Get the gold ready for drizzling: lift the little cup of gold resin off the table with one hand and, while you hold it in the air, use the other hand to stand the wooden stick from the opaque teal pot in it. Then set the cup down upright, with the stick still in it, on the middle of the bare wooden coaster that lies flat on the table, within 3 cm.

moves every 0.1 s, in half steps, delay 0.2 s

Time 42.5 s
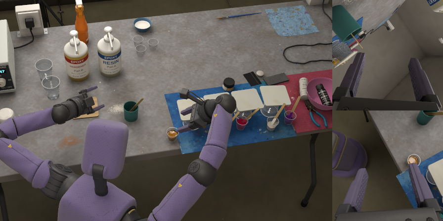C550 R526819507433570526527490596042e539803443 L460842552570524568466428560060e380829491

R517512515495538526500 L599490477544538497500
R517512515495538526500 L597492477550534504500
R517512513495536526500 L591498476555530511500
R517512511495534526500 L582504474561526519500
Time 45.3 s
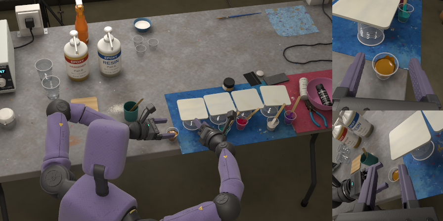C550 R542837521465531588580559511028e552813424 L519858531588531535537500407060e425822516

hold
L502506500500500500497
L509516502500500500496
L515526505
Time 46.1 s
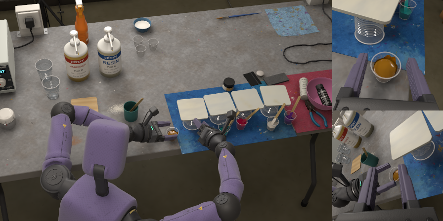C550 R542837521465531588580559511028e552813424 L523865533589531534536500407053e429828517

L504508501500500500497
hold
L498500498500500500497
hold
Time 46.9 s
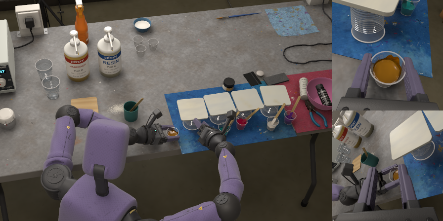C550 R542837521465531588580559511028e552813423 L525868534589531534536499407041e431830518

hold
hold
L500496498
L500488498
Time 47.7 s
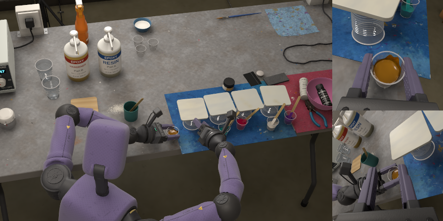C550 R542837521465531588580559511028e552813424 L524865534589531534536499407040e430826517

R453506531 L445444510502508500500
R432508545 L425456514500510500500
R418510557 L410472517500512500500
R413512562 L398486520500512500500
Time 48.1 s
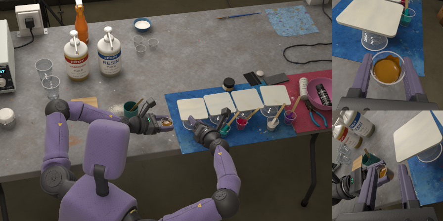C550 R535838527465531588580559511028e550812431 L515853536590531531533500405040e417819514

R411512562 L394496521500514500500
R411512560 L394500521500516500500
R417514559 L394502519500516500500e433536465
R425518551 L403502515500514500500e444548469
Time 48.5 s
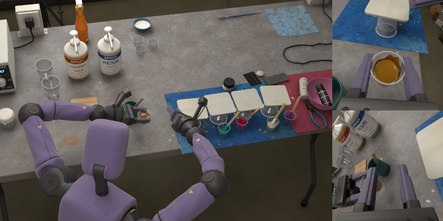C550 R515841542465532588580559511028e541812448 L493851541593531522523500403040e397821506

R439520540 L415504514500510502500e460546474
R461518527502502502500 L439502509500508502500e476532485
R477512515 L464500502
R491506504 L483500498
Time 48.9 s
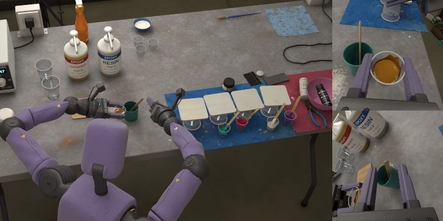C550 R500846553465532588580559511028e531816459 L473851545595530513514500401040e387831500

hold
hold
hold
R499498496
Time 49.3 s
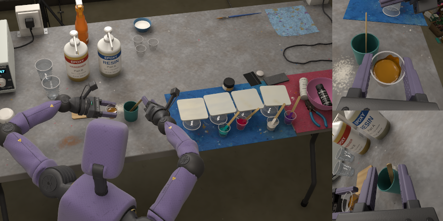C550 R498847555465531589580559511028e530817460 L470852546595530512512500401040e386832499

R501498496
R503498493
hold
hold
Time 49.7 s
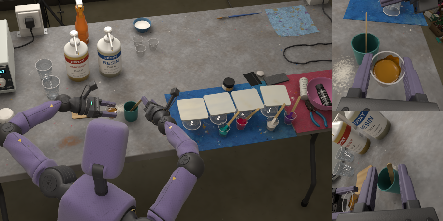C550 R498847555465531589580559511028e531817460 L470852546595530512512499401040e386832499

hold
R495504503500500500497
R488512511500500500496
R479520519
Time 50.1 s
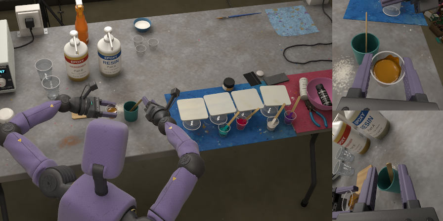C550 R498847555465531589580559511028e530818461 L470852546595530512512500401040e386832499

R476524524
R478524521502500498497
R481520516
R488512509500500500497
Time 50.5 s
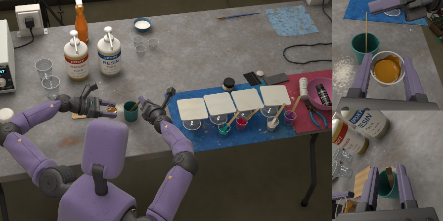C550 R494852560465531588580559511021e524823466 L470852546595530512512499401040e386832499

R495506503
R498502498500500500497
hold
R501496494502500500497
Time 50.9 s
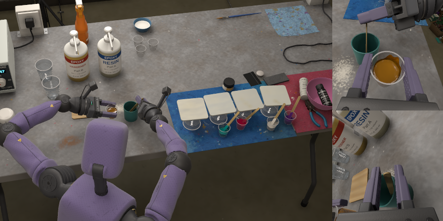C550 R491855563465531588580558511015e521826468 L470852546595530512512500401040e386832499

hold
R501498496500500500497
hold
hold
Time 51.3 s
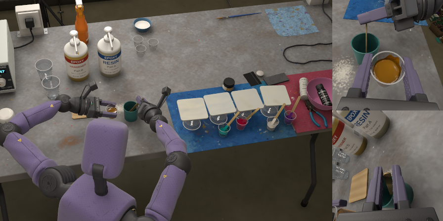C550 R491855563465531588581558512009e521826468 L470852546595530512512500401040e386832499

R501496494
R499492494
R499476496501500494500
R499460494504500489500
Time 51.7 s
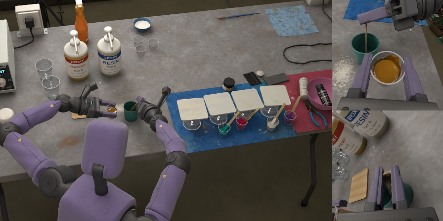C550 R491855563465531588581558512009e521825467 L470852546595530512512499401040e386832499

R496440493505500485500
R496426493504500483500
R491422488502500483500
R485424477501498485500
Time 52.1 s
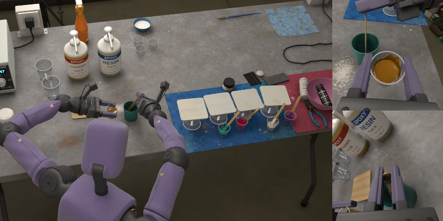C550 R491844563468532589586550513009e517814466 L470852546595530512512500401040e386832499

R475426462500498490500
R469434451497498495500
R463448453493496497500
R461464463494496499500
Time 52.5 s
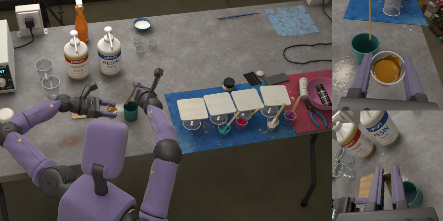C550 R486828557470535589590541514009e510798459 L470852546595530512512500401040e386832499

R467484481
R474502493498498500500
R482508502
R488508503
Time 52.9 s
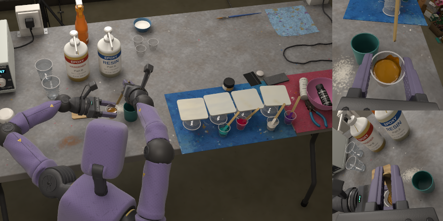C550 R479822552469539587590541514009e505793456 L470852546595530512512500401040e386832499

hold
hold
hold
hold
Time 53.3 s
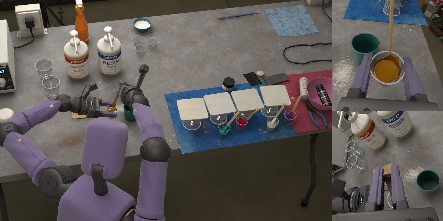C550 R476823553468539587590541514009e503794457 L470852546595530512512499401040e386832499

hold
R503500495
hold
hold
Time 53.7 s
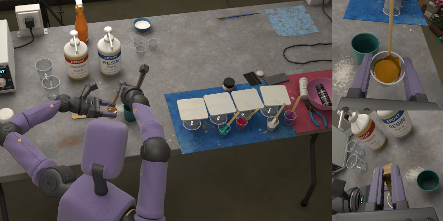C550 R476823553468539587590541514009e504794457 L470852546595530512512500401040e386832499

hold
R497510495
R494522493
R492534493500500502500
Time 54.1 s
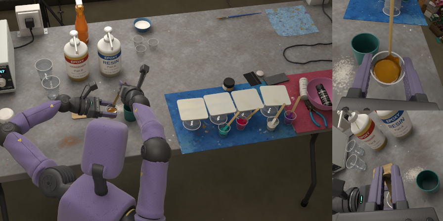C550 R477824553468539587590541514009e504795457 L470852546595530512512500401040e386832499

R492542493
R492538493
R494528493
R496518493
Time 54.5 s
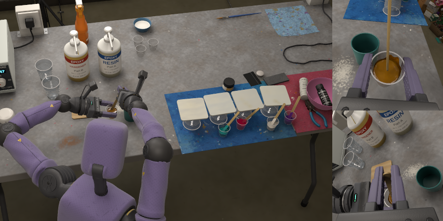C550 R475832552468538587590542514009e506797459 L470852546595530512512499401040e386832499

R499510494500500500507
R499504496
hold
hold
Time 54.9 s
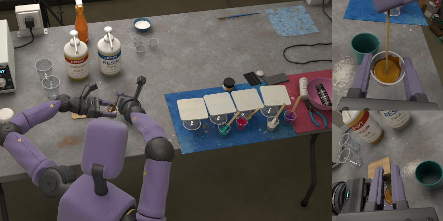C550 R474836552468538587590542514009e507798460 L470852546595530512512500401040e386832499

R503498495500500500528
R509498492
R516498488
R525492474
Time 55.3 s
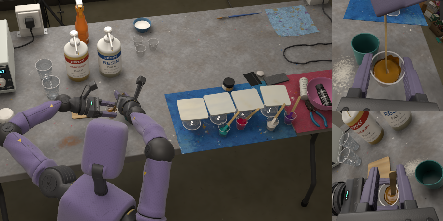C550 R474836552468539587590542514037e507798459 L470852546595530512512500401040e386832499

R532482458
R532466440
R528454429
R521454434
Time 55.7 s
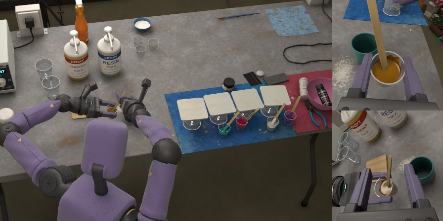C550 R480833545468539587590542514044e514793452 L470852546595530512512499401040e386832499

R514464452
R507480474
hold
hold
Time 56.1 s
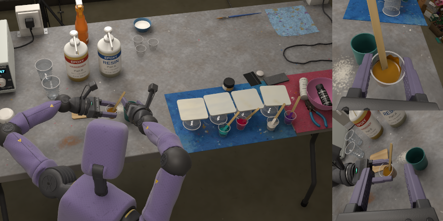C550 R484825533468538587590542514044e517786442 L470852545595530512512500401040e386832499

hold
R501498496
L497496497
L489500504500494500500
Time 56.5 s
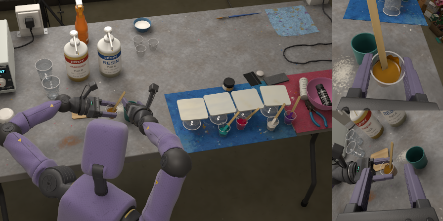C550 R484825533468539587590542514044e517786441 L470852546595530512512499401040e386832499

L477504515500486500500
L459508529500478502500
L445512540500470502500
L440514544500466500500
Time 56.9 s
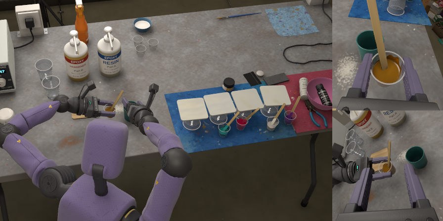C550 R484825533468539587590542514044e517786441 L466853549593531518520499402040e384835497

L440514544500464500500e486512485
Re502504510 L438514544502464500500e491502488
L439516542502468500500e492502491
L447524538500474502500
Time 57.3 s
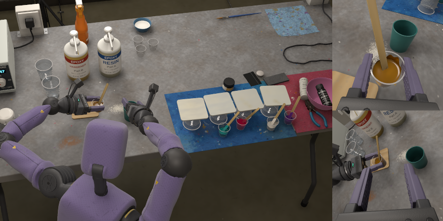C550 R484825533468539587590542514044e518786442 L453856560586530542544499410040e381839492

L456528532500482502500
L471528518500490500500
L485524507
L496516499
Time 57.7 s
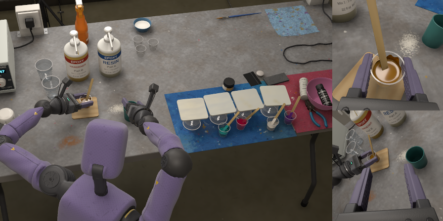C550 R484825533468539587590542514044e517786441 L442863569577531556559500419040e380839492

L499508496500500500528
L501502496
hold
hold
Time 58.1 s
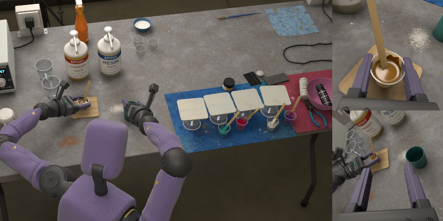C550 R484825533468539587590542514044e517786441 L441867570577530556559499419051e381839493

hold
hold
hold
hold
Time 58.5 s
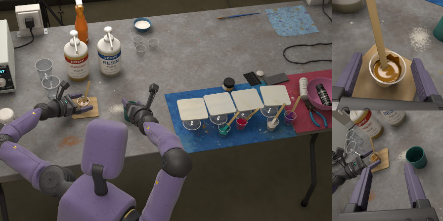C550 R484825533468539587590542514044e517786441 L441867570577531556559499419068e381839493

hold
L502494491
hold
L501494494
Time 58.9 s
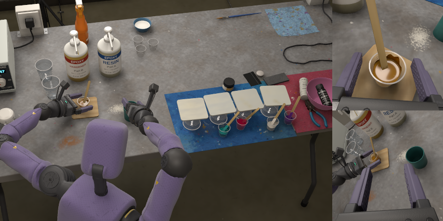C550 R484825533468539587590542514044e517786441 L441867569577531556559499419068e381839492

hold
hold
L489490486
L475484477
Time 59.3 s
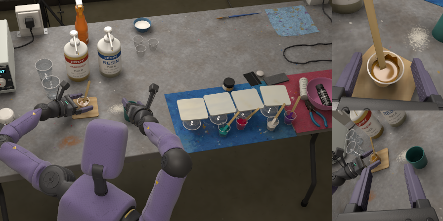C550 R484825533468539587590542514044e517786441 L441867569577531556559499419068e381840492

L464474467
L455462461
L448448456
L448438456
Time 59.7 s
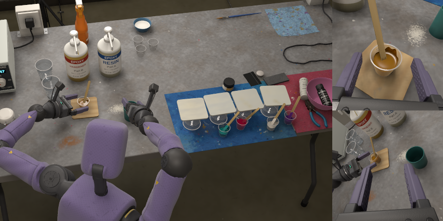C550 R484825533468539587590542514044e517786441 L434863564577531556559499420068e376842484

L460446466500500500500
L472460475
L486478485
hold
